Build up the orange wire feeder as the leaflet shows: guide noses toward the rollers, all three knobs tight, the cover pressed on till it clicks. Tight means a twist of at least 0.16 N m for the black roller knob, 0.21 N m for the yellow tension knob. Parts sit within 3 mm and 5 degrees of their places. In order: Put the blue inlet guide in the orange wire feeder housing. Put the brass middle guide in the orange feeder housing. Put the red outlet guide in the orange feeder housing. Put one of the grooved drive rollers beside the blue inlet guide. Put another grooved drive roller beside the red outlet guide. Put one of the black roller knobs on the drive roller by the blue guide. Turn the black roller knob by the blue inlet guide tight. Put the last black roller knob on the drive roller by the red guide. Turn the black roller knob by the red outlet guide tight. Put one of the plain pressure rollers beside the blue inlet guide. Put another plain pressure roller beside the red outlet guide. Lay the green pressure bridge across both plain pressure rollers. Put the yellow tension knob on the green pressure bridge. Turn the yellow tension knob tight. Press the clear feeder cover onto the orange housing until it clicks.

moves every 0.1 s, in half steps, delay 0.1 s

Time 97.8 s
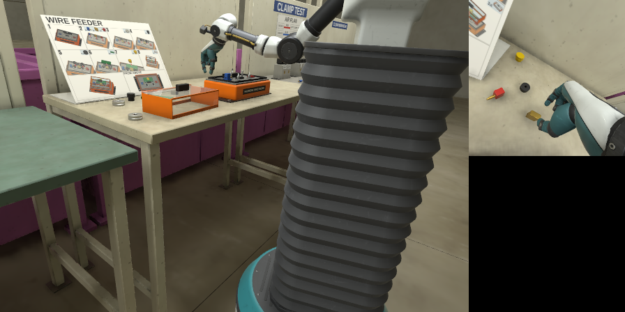C523 R473542592500600500437500577019t515523624i515570626m507544573r490540566l478539560e554510530

R502534498500488500500
R504544496500490500500
R502542496
R500534496
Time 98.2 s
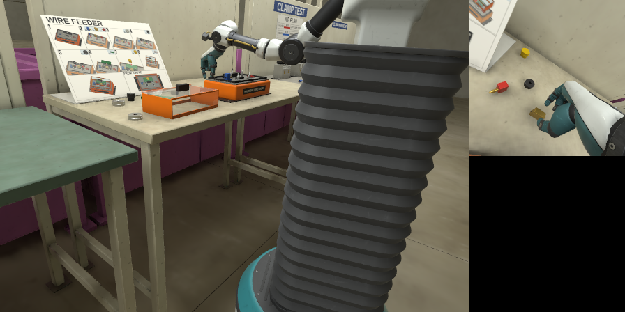C523 R473550591500600500432500574019t515523624i515570626m507544573r490540566l478539560e556511529

R500524498
R502510498
R502502496
hold
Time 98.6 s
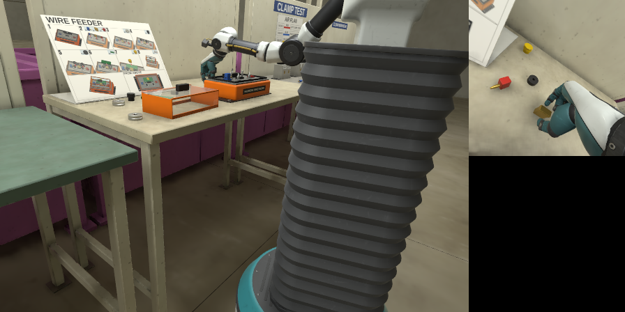C523 R473554591500600500432500574019t515523624i515570626m507544573r490540566l478539560e556512529

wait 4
R502494498
hold
hold
hold
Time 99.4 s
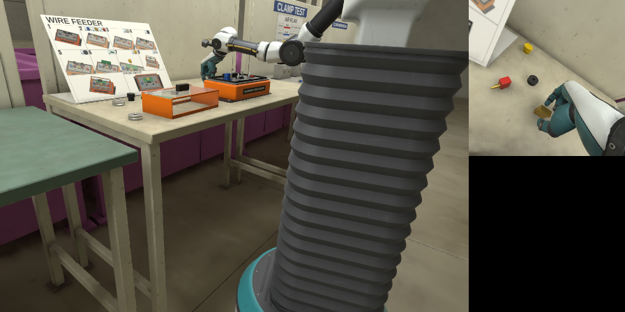C523 R473554591500600500432500574019t515523624i515570626m507544573r490540566l478539560e556512529

Rt500505500i501494500
hold
Ri500494500
Rt500504500i500494500m500500501
Rt499504500i500494500
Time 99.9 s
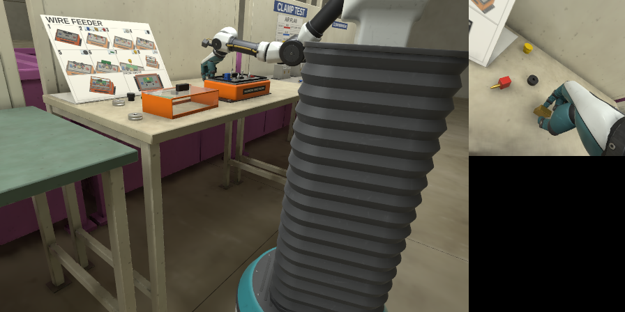C523 R473554591500600500432500574008t515529624i515562626m507544574r490540566l478539560e556512529

Rt500504500i501493500
Rt500504500i501493500
Rt500502500i500498499
Rt500505498i501493497m500500499r500500499
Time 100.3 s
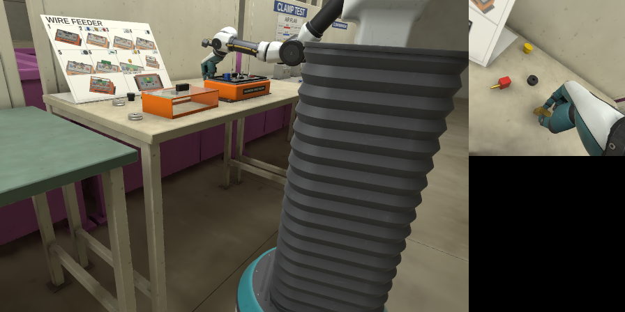C523 R473554591500600500432500574004t515531625i516558627m507544574r490540566l478539560e556512529

Rt501511496i502488495m500500497r500500497l501500498
Rt502515495i503485494
Rm500500497r500500497l501501497
Rt501513496i502486495m500500497r500500497
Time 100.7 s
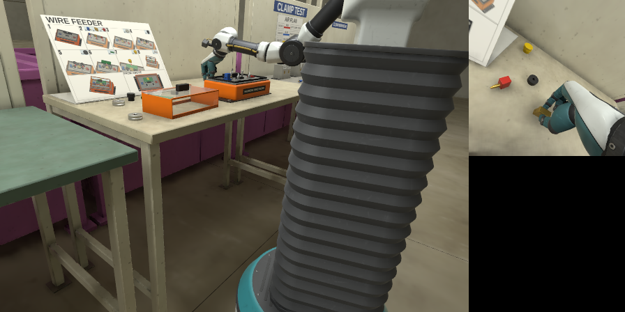C523 R473554591500600500432500574002t515533624i517556625m507544571r490540563l479539557e556512529

R500492498m500500497r500500497l501500498
R500482498m500500497r500500497l500500498
R502462498
R502438498t502514496m500500497r500501497l500500498
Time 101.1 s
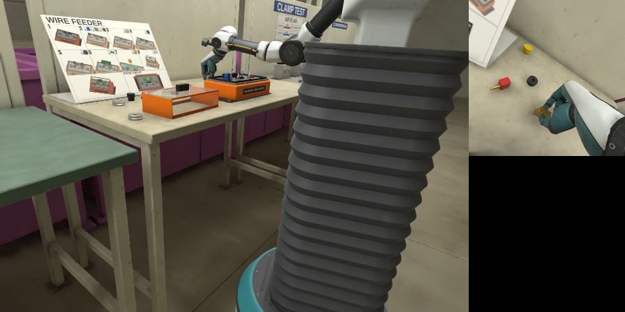C523 R473549591500600500432500574003t515532624i516556625m507544567r490540560l479540554e556511529

R502414498
R502400496m500500497r500501498l500501498
R507396493500498500500
R522404482500496498500m500501498r500501499
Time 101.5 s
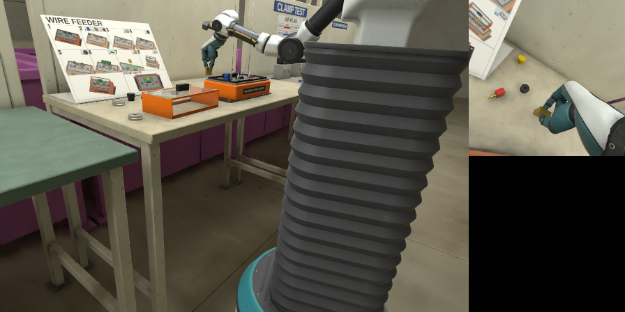C523 R474533591499600500432500573003t515533624i516556626m507544564r490541557l478541552e555509532

R543418468500494498500m500501498l500501499
R562444455500492500500
R575468446500490500500r499501499l500501499
R581486441498488498500
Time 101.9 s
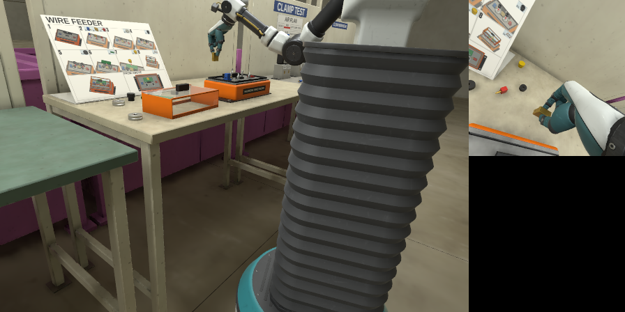C523 R485520583500600501428499570003t515533624i516557626m507545563r490542557l478542551e564513534

R582494439498488498500
R582498439498490498500
R577500442498490500500
R567498450498490500500
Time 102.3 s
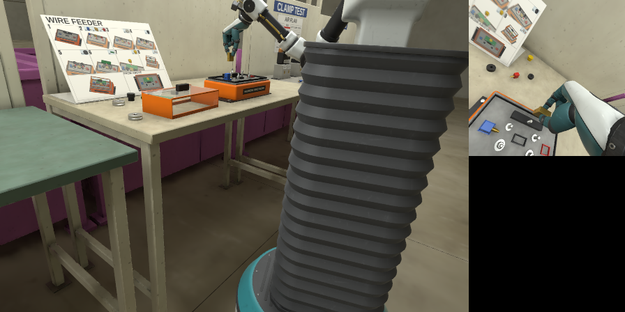C523 R501520571500600501423499564003t515533624i516557626m507545563r490542556l478542551e582518536

R552498458498492498500
R533498471
R513500485500498500500
R502498496500498500500
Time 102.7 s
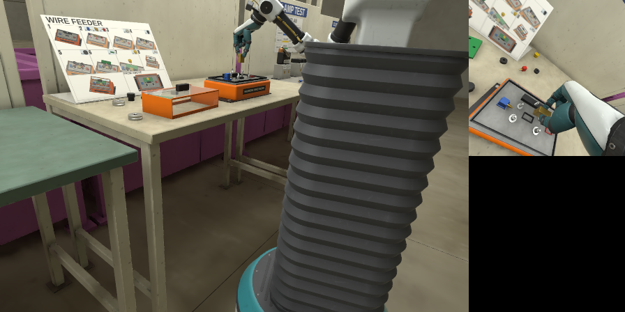C523 R509520565500600501421499561003t515533624i516557626m507545563r490542556l478542551e592518537

hold
hold
hold
hold
R498498496
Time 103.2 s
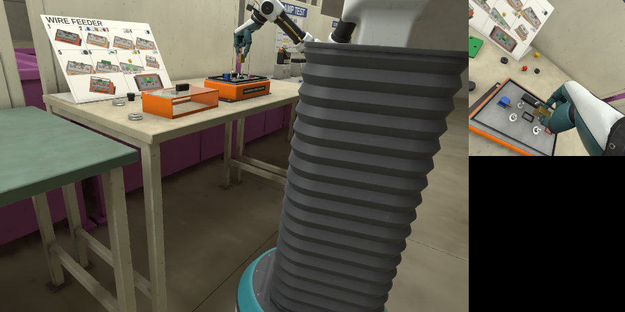C523 R509520566500600500421500561003t515533624i516557626m507545563r490542556l478542551e593518538

hold
hold
hold
R498518498
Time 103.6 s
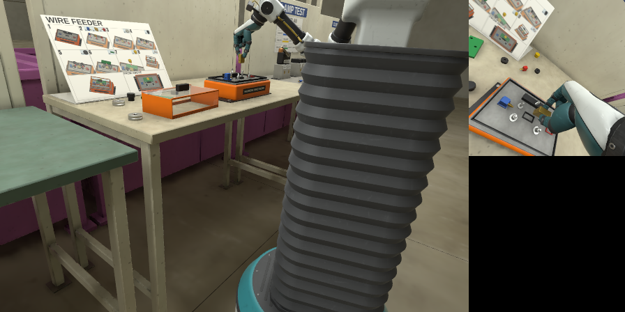C523 R509520566500600501421500561003t515533624i516557626m507545563r490542556l478542551e592518538

R498540498
R498550498
R498546498
R498538498t503513496r500501500
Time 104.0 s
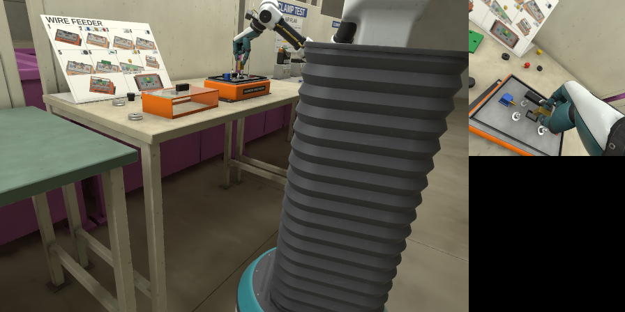C523 R509531566500600500421500561003t515533624i516557626m507545563r490542556l478542551e595521533

R498526498
R500512498
hold
hold
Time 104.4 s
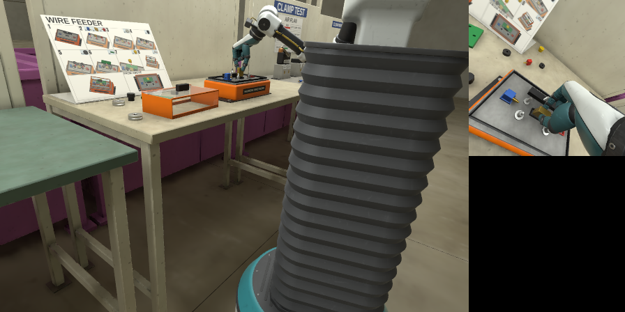C523 R509534566500600500421500561003t516533624i516556626m507545563r490543556l478542551e597522531

hold
R498496498
R498498500
R498502500
R498506498500498502500
R498508498
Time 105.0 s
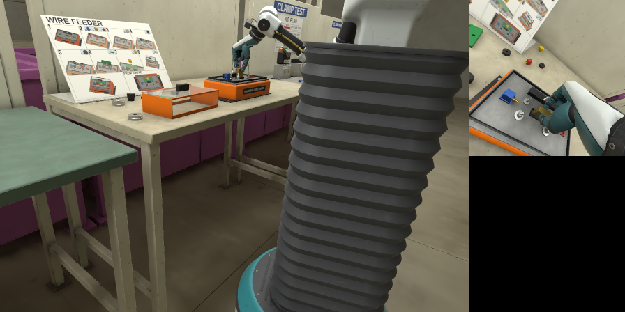C523 R508535566500600500420499560003t516533624i516556625m507545563r490543556l478542551e597522531

R500508498500500500500
R500506498
hold
hold
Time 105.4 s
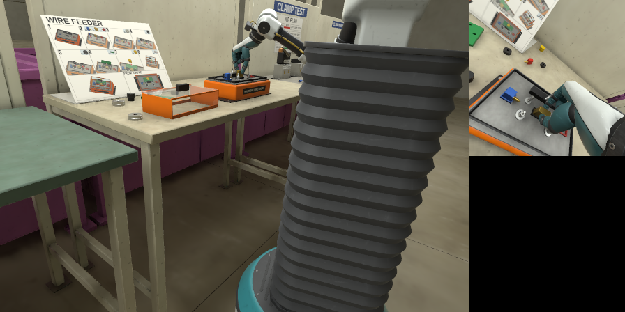C523 R508536566500600500420500560003t516533624i516556625m507545563r490543556l478542551e598522531

hold
Rt501507498i501493498
R500496498t499500500i500499500
Rt500498500i500502500
R498492498t500496500i499504499
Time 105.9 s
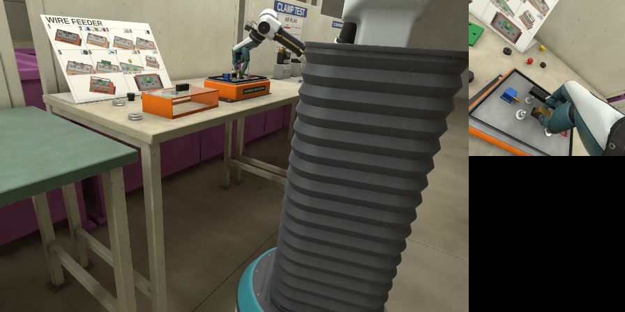C523 R508536566500600500420500560005t515532624i516558626m507545563r490543556l478542551e598522531

R498474498t500490500i499513499m500500502r500499502l500499501
R492454497500498500500t500490500i499514499m500497504r500500504l501498505
R462450501500488500500t500495500i500509500m500500505r500500504l500499503
R427458504500478500500m499500506r500499503l501499505
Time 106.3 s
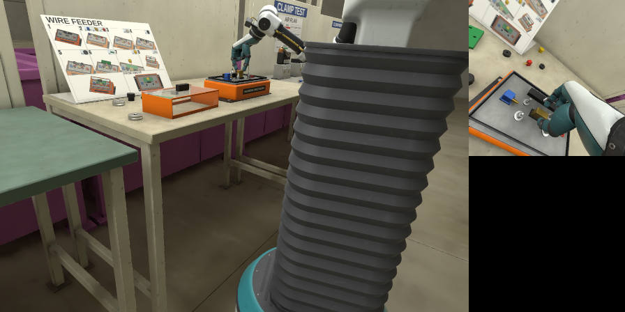C523 R506529566500600500418500558021t515522624i515571625m507543566r490543560l478540554e592521533

R403482506500470500500m499500506r500497504l501499504
R393504507500466500500m500500505r500498504
R391518507500464500500i500499500m500500502r500499503l500500502
R393520503500464500500m500500502r500500502l500500501
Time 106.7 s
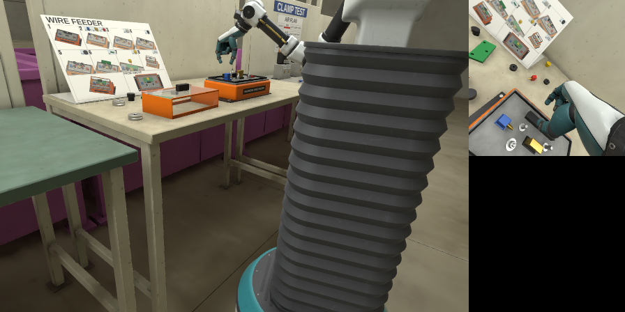C523 R487529568500600499409500540021t515522624i515572625m506544572r490540564l479539558e571518530

R404520496502462502500r500500502
R413520486502462502500
R426522478502462502500
R436522468502462502500
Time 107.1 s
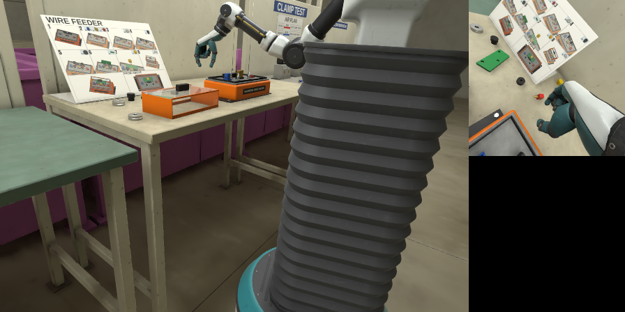C523 R468533567501600500401501514020t515522624i515571625m506543574r490540566l478539559e554511528

R449524459500462502500
R456524454500464502500
R462522453500466502500
R466518455500466502500
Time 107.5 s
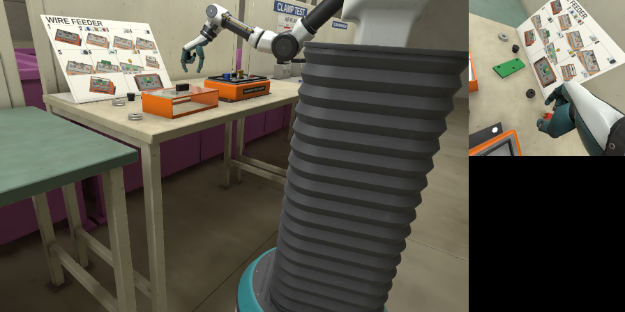C523 R457539559500600500401500488020t515522624i515571625m506543574r490540566l478539559e546506524

R473514462500472500500
R480508472502480500500
R489502483
R499498494500496502500
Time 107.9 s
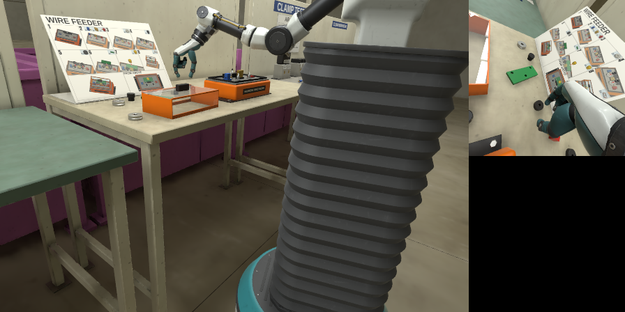C523 R451542552500600500405500469020t515522624i515571625m506543574r490540566l478539559e541503522

hold
hold
hold
hold
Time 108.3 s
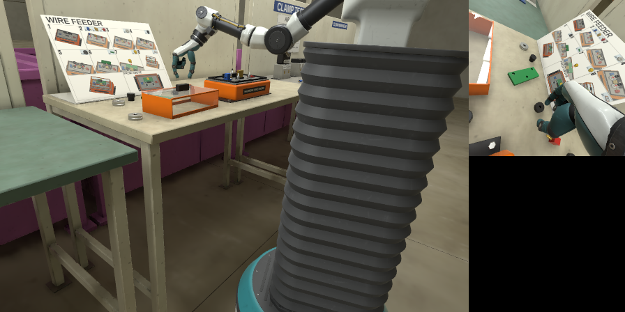C523 R451543552500600500405500469020t515522624i515571625m506543574r490540566l478539559e541503523

hold
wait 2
B502496500
B506485499
B511470498
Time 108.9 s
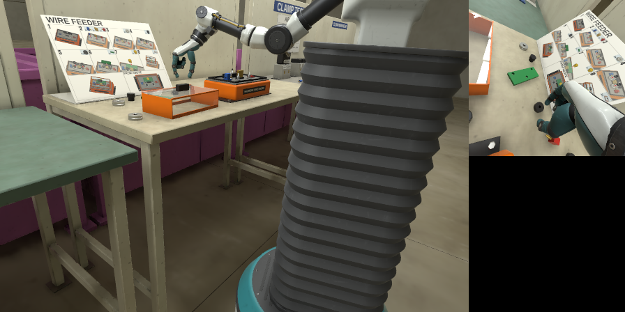C523 R451542555500600500405500469020t515522624i515571625m506543574r490540566l478539559e541503525

B515460498
B516459498
R501500506 B514466498
B508480498
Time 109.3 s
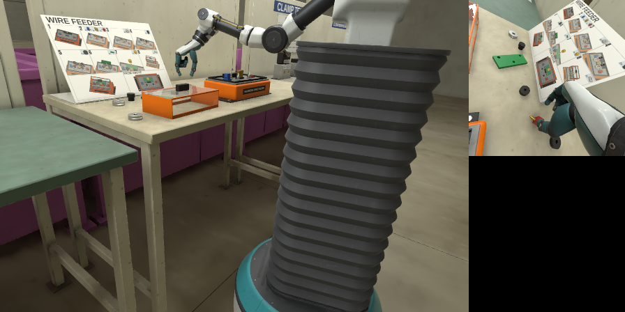C523 R450543577500600499405499470020t515522624i515571625m506543574r490540566l478539559e540503543

hold
hold
hold
hold
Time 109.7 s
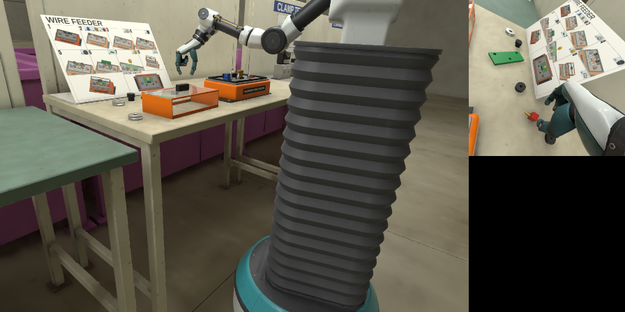C523 R451542573500600500405500470020t515522624i515571625m506543574r490540566l478539559e541504544

hold
hold
hold
hold
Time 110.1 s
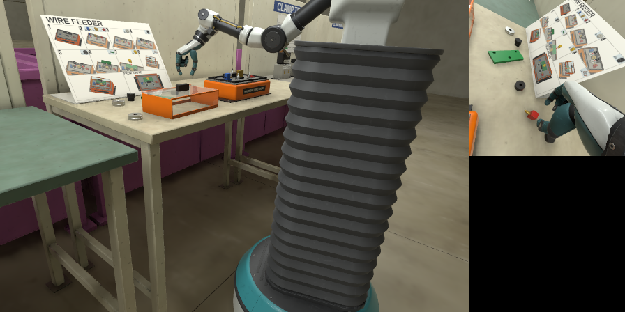C523 R450543576500600499405500470020t515522624i515571625m506543574r490540566l478539559e541503545

hold
hold
R502504498500506500500
R502514500500510500500
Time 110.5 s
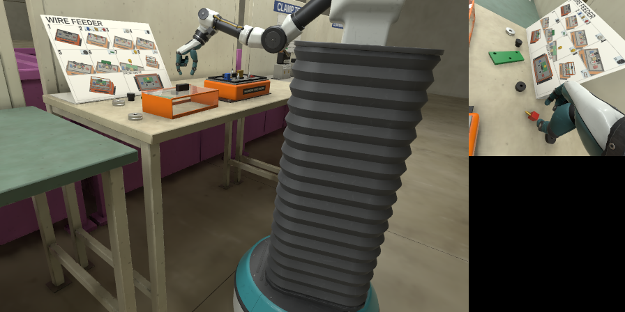C523 R450543575500600500404500471020t515522624i515571625m506543574r490540566l478539559e541503544

R502528498500514498500
R502536496502514500500
R503538494502510500500
R502534496
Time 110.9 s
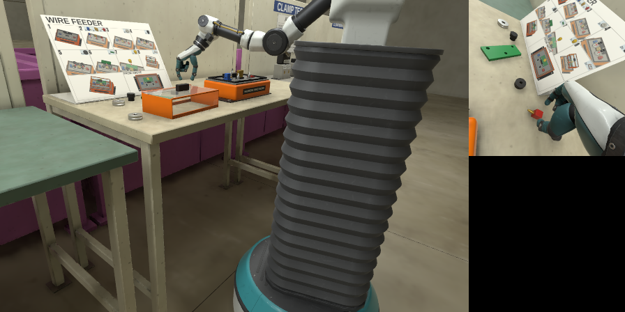C523 R451551575500600500402500480020t515522624i515571625m506543574r490540566l478539559e542506542

R500526498500502500500
R502520498
hold
R502500498
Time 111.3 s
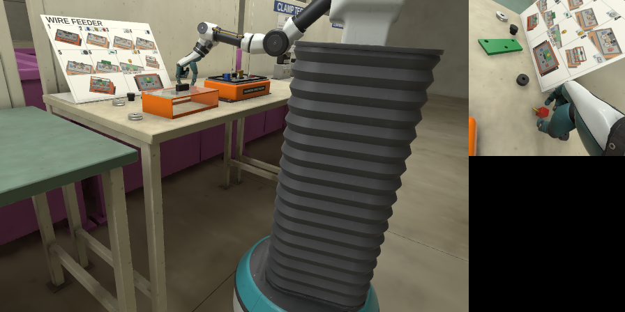C523 R451555575500600500402500481020t515522624i515571625m506543574r490540566l478539559e542506542

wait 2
Rt500504500i500496500
hold
Rt500504500i500496500
Rt500504500i500496500
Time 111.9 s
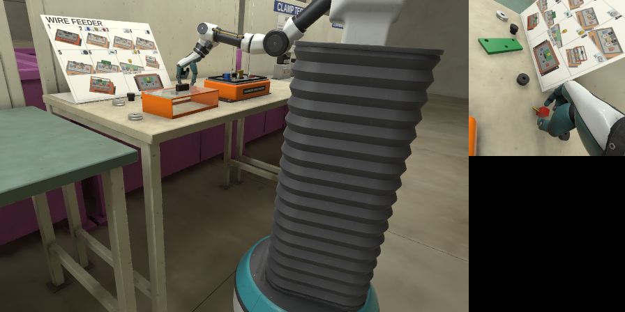C523 R451555575500600500402500481015t516526624i516568625m506543574r490540566l478539559e542506542

Ri500496500
Rt500503500i500496500
Rt500503500i500496500
Rt499503500i500496500
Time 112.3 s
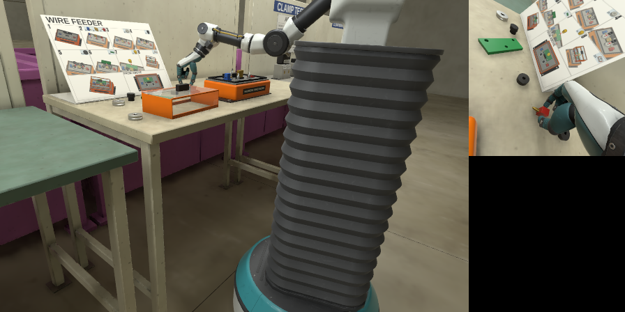C523 R451555575500600500402500481008t516530624i516563625m506543574r490540566l478539559e542506542

Rt499504500i500495500
Ri500495500
Rt501500500i500499500
Rt501505498i501494498m500500499r500500499
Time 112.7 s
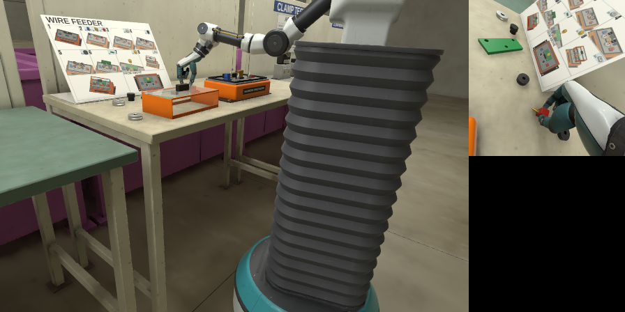C523 R451555575500600500402500481005t515531625i515560626m506544574r490540566l478539559e542506542

Rt501511497i502489496m500500497r500500497l500500497
Rt501515495i502487495l501500497
Rt501514496m500500497r500500497
Rt501514496i502487496m500500497r500500497l501501498
R502484496m500500497l501501498
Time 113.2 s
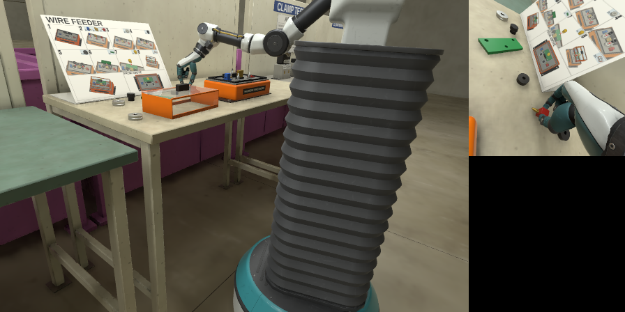C523 R451555575500600500402500481003t515533624i516559625m506544570r490540563l479539556e542506542

R502464496m500500497r500500497l500500498
R507440507500504500500i502487495m500500497l500500498
R518422524500512500500m500500497r500501497l500500498
R530418543500520500500
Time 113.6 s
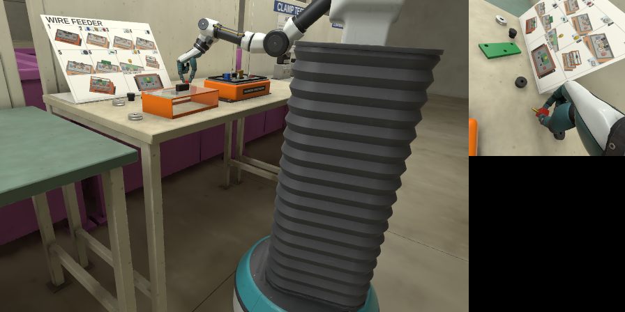C523 R452547576500600500402500483003t515533624i516559625m506544567r490540559l479540553e544507543

R541430556500528500500m500500497r500501498l500501498
R546438568500532500500
R548444570500532500500
R548444570500532498500m500501499r500501499l500501499
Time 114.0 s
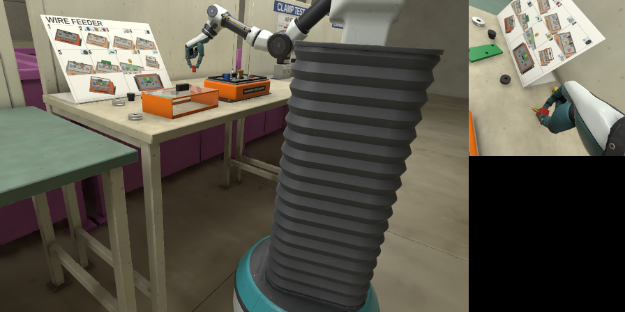C523 R460533589500600500400500503003t515533624i516559625m507544563r490541557l478541551e550507551

R548446568500532498500
R541452558500528500500
R532464543500522500500r499502499
R520476526502514500500
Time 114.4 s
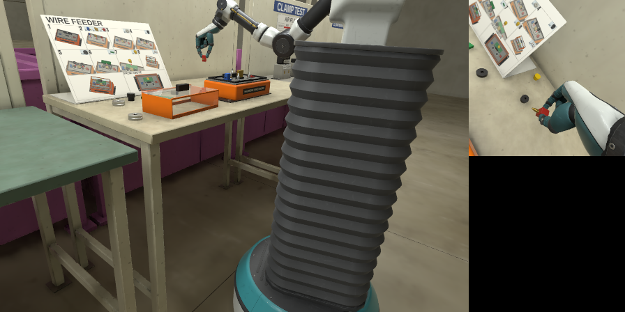C523 R470523603500600500403500526004t515533624i516559625m507545563r490542556l478542551e555506559

R509488511
hold
R500496496500500498500
hold
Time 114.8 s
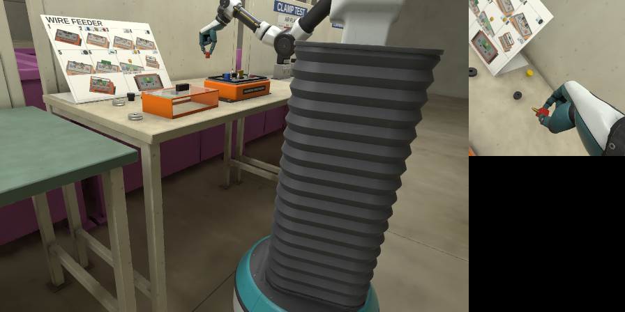C523 R471522605500600500404500528004t515533624i516559625m507545563r490543556l478542550e555505560

R502496498500500500500
hold
hold
B497505494
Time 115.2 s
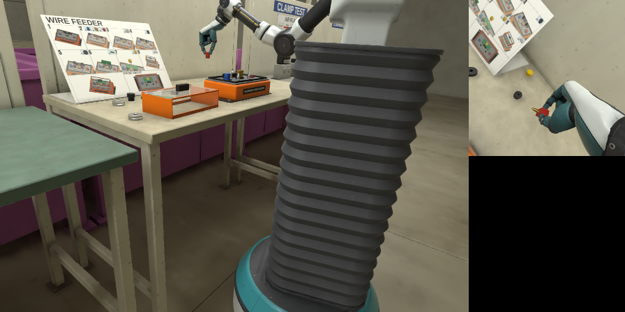C523 R471522605500600500404500528004t515533624i516559625m507545563r490543556l478542550e555505560

R500496496 B493514485
B489525475
B485534465
B481542457
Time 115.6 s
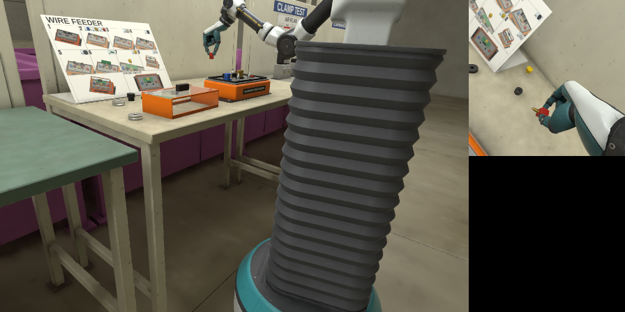C523 R479522604500600500406500534004t515533624i516559625m507545563r490543556l478542550e562506551

B479547452
B478549449
B478549449
B479548451
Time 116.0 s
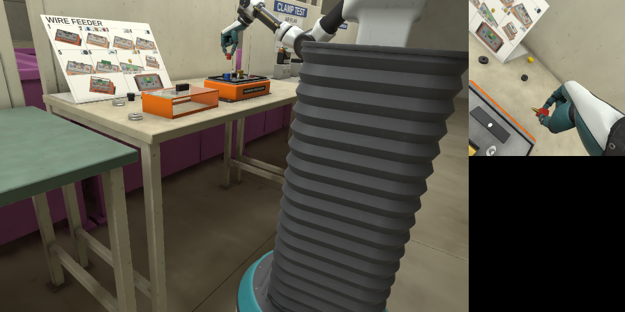C523 R504521593500600500413500549004t515533624i516559625m507545563r490543556l478542550e576505531

B482543456
B484536462
B487528470
B491519481
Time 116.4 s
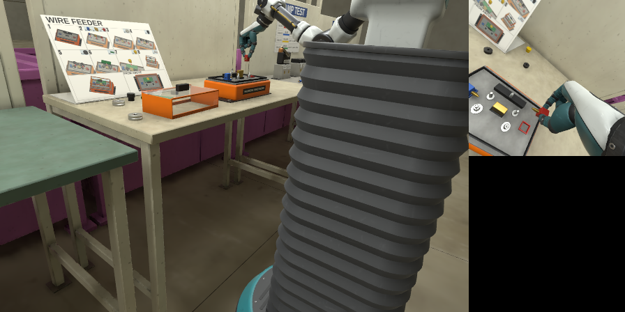C523 R519521585500600500418500558004t515533624i516559625m507545563r490543556l478542550e585505514

B496508492
hold
hold
hold
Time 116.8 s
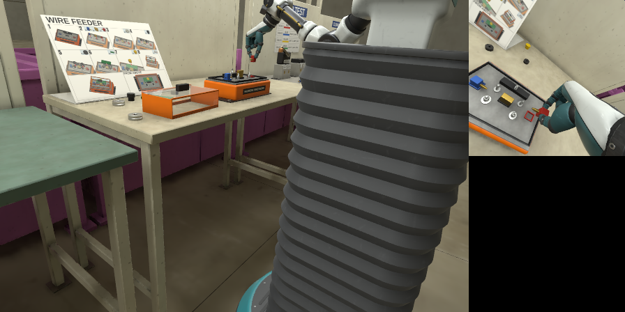C523 R522522583500600500420500560004t515533624i516559625m507545563r490543556l478542550e586505512

hold
hold
hold
hold
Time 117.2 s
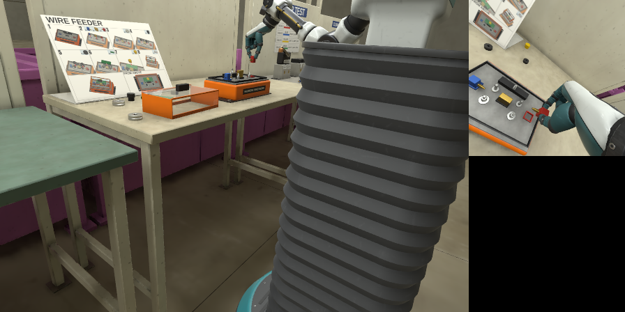C523 R522521583500600500420500560004t515533624i516559625m507545563r490543556l478542550e586505512

hold
hold
hold
R497516494
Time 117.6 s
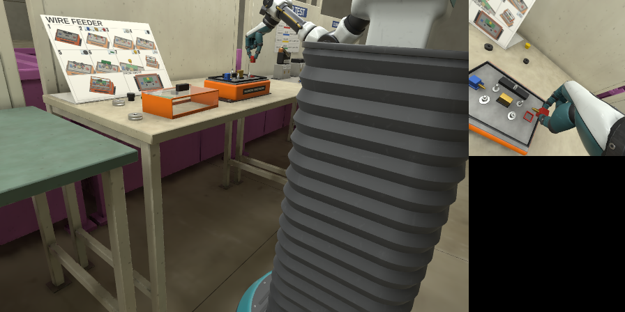C523 R522522583500600500420500560004t515533624i516559625m507545563r490543556l478542550e586505512

R495538492
R495550492500502500500
R498546496
R500536498
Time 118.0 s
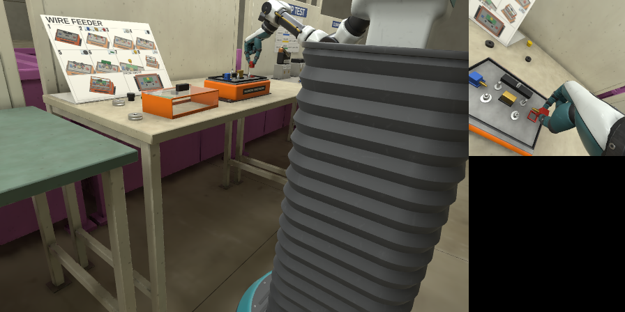C523 R521531582500600500420500560004t515533624i516559625m507545563r490543556l478542550e586508509

R500528498
R500512496
R500502496
hold
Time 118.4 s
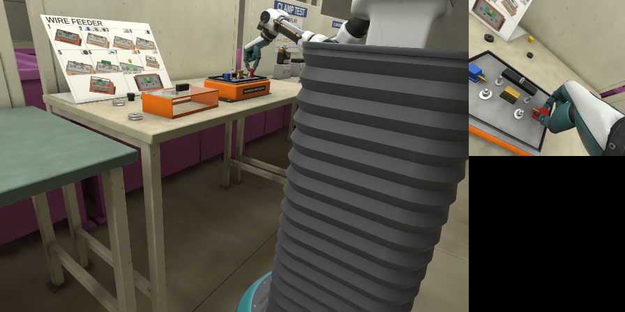C523 R521535582500600500420500560004t515533624i516559625m507545563r490543556l478542550e587509508

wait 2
R500498498500502500500
R500502498500504502500
R498506498
R500508498
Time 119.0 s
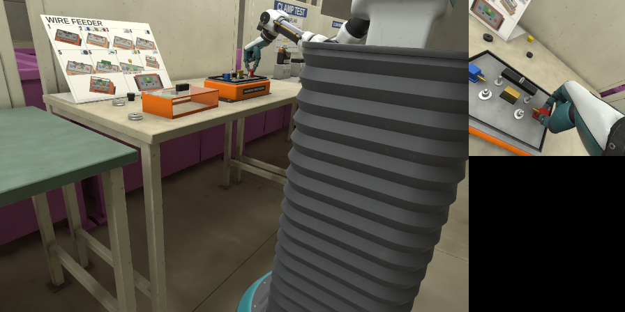C523 R521536583499600500421500562004t515533624i516559625m507545563r490543556l478542550e587510507

R500508496
R500506496
hold
hold
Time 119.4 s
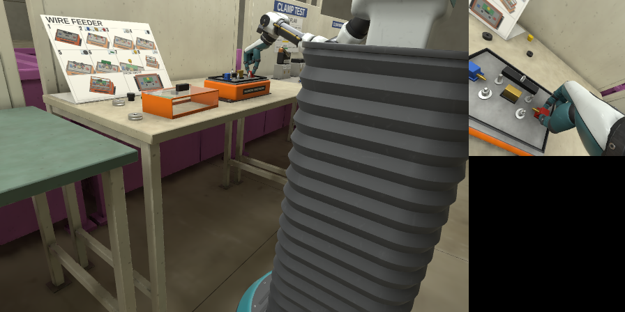C523 R521538583499600500421499562004t515533624i516559625m507545563r490543556l478542550e587510507

R500496498t500507498i501493498
Rt501500500i500499500
R500494498t500498500i500502500
R500490498t500496500i500504500
R500474496t500490500i500511500m500500502r500499502l500499501
